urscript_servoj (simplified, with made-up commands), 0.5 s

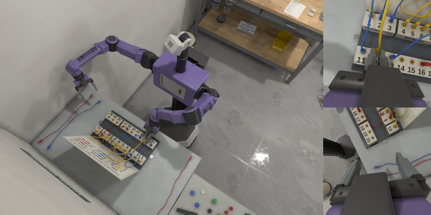R joints 116 86 75 87 -22 -111 -34, 476 -448 1090, 13 51 -85, 97 -26 0, 93. L joints 126 5 47 123 -101 -73 154, 465 33 942, 68 6 -73, 9 -100 0, 11. Torso joints 773. Base. Camera 829 405 2477, -36 -25 -90, -59 81 1
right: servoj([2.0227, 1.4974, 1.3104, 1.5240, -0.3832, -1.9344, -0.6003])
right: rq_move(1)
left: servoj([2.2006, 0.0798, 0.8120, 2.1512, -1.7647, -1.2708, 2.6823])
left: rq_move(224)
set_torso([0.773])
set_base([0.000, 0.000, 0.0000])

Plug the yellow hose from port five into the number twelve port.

left: servoj([2.1643, 0.0624, 0.7848, 2.1374, -1.8082, -1.2694, 2.7146])
left: rq_move(254)
set_base([0.000, 0.000, 0.0002])
